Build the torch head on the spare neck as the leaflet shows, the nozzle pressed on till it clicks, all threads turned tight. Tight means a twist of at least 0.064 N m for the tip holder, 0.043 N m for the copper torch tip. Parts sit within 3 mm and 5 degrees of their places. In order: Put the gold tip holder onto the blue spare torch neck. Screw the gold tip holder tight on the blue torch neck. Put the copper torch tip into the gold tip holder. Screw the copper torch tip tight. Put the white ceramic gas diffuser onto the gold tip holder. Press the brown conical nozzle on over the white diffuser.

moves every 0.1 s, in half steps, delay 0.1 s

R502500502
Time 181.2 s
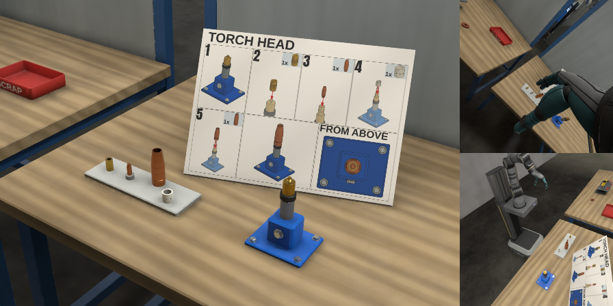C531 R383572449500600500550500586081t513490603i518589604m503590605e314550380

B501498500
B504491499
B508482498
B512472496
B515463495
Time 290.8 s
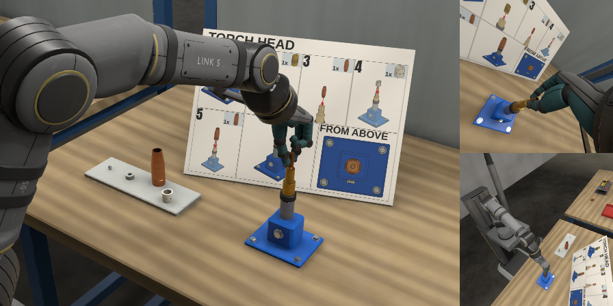C531 R526621451501600500577500564000t513531605i514549606m505537561e455555376

hold
Rt497497500i502503500
Rt493499500i506500500
Rt490502500i509497500
Rt491504500i508496500
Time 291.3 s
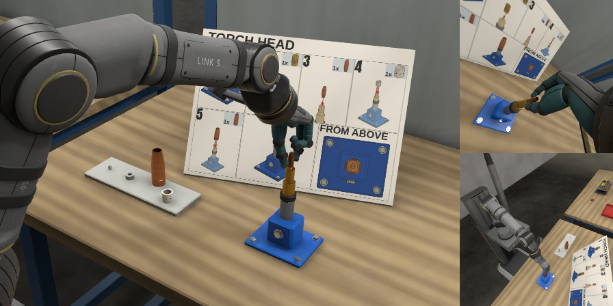C531 R526621451501600500577500564006t512527605i516553606m505537561e455555376

Rt497506499i504495499
Rt503508499i499493499
Rt507509498i496491498
Rt507506499
Ri497496499
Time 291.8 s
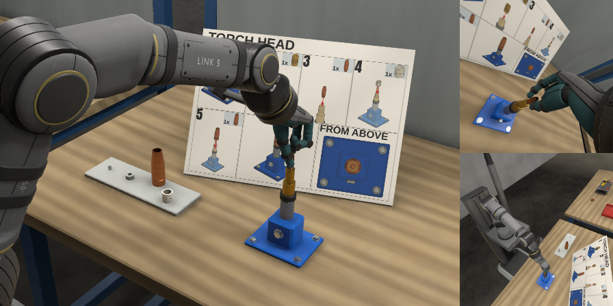C531 R526621451501600500577500564000t506533605i521545605m505537561e455555376

Rt506505499
Ri497497498
Rt507505498i497496498
Rt507506498i496496498
Rt508506498
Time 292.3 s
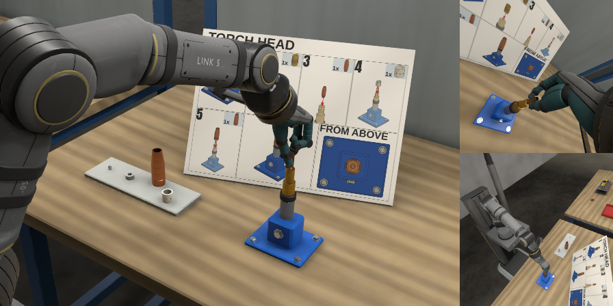C531 R525621451501600500577500564000t508532605i518547605m505537561e455555376

hold
Ri499494498
Rt502500500i498501500
Rt501497500i498504500
Rt501495500i499505500
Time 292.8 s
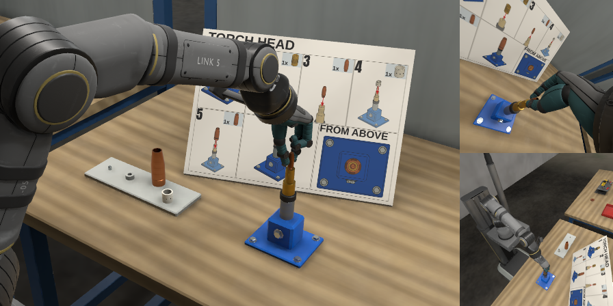C531 R525621451501600500576500564000t514531605i514549606m505537561e455555376

Rt498496500i501504500
Rt494498500i505502500
Rt491502500i509498500
Rt490504500i509496500
Rt495505499i505495499
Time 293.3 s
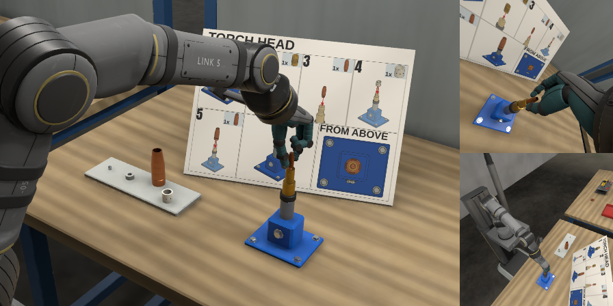C531 R526621451501600500577500564006t510527605i518553606m505537561e455555376

Rt501507499i500494499
Rt505509498i496492498
Rt507508499i496492498
Rt506505499i497495499
Rt506505499i498496499
